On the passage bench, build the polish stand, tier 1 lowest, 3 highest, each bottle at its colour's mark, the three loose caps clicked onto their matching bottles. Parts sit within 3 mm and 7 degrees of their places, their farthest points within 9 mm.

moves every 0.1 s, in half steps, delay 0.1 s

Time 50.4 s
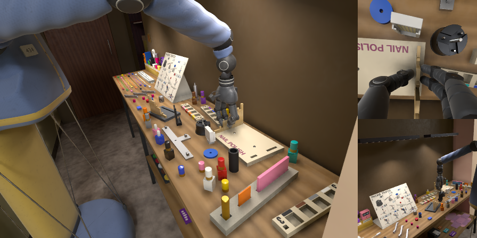C527 R537614452499600503461496592017t500480676i515519677m485519678e473481375

hold
R498494500i500501501
R498476500e501490504
R498454502e498476502
R496434503e495466497
R492428503e493462493
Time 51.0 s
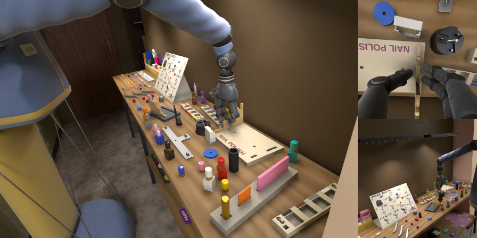C527 R537609453499600504461496592020t500478677i515521678m485521678e472476374

R488424510500492500500
R473436521500484500500
R448458540498472500500
R425478556498462500500
R404494574498450500500e504478534
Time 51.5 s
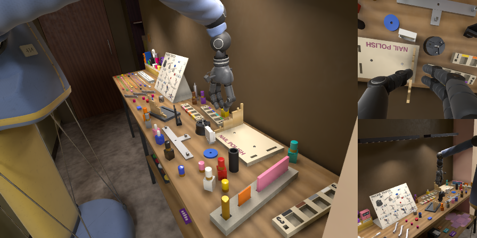C527 R528593460499600503445497583020t500478677i515521678m485521678e470466374

R394498580498438500500
R389496583498428500500
R391498581498424502500
R394498580498424502500e505478562
R396500580498422500500e503472573
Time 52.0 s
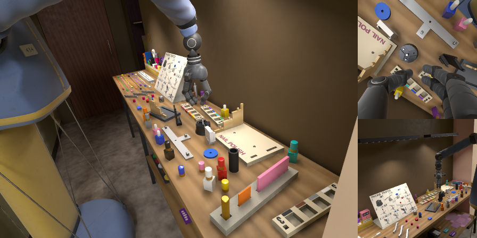C527 R503593478499600501409498541020t500478677i515521678m485521678e471458387

R396498580498422500500
R394498580500424500500
R392498580500426500500
R391500581500428500500e497482584
R392498580500434500500e494482591
